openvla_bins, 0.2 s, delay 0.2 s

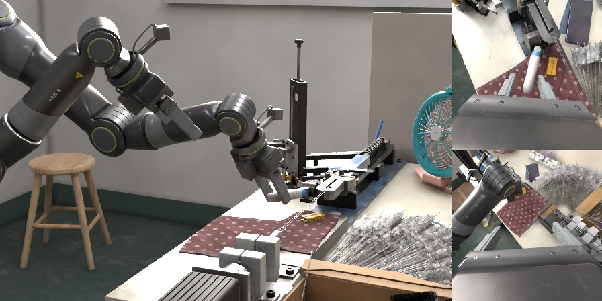R -82 -47 1324, 59 62 52, 47 27 -84, 110. L 105 90 1556, 41 76 50, 59 19 -78, 47. Camera 549, -1 -97 -24

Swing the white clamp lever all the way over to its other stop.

128 128 128 128 128 128 255 127 126 137 128 152 134 108
